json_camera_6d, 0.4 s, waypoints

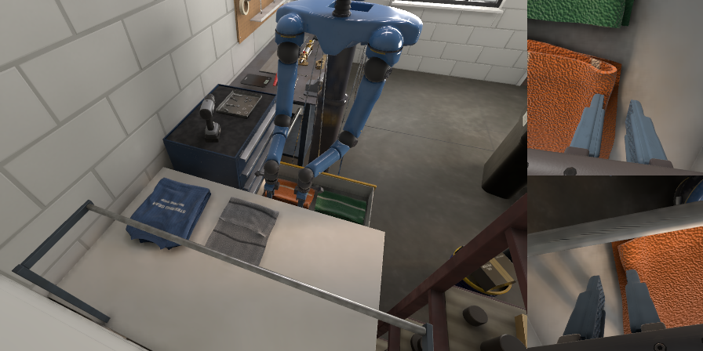R 41 115 1483, 0 70 71, 36 -67 65, 26. L 209 156 1440, 0 70 71, -36 67 -65, 26. Base. Camera 1902, -2 -68 -74
{"right": {"position": [0.041, 0.115, 1.483], "rotation": [-0.933, -0.255, 0.254, 0.360, -0.668, 0.651], "gripper": 0.026}, "left": {"position": [0.209, 0.156, 1.440], "rotation": [0.933, 0.255, -0.255, -0.360, 0.666, -0.654], "gripper": 0.026}, "base": [0.000, 0.000, 0.000]}

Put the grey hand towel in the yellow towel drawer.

{"right": {"position": [0.038, 0.096, 1.456], "rotation": [-0.933, -0.256, 0.253, 0.357, -0.566, 0.743], "gripper": 0.029}, "left": {"position": [0.208, 0.138, 1.414], "rotation": [0.935, 0.249, -0.254, -0.353, 0.567, -0.744], "gripper": 0.029}, "base": [0.000, 0.000, 0.000]}
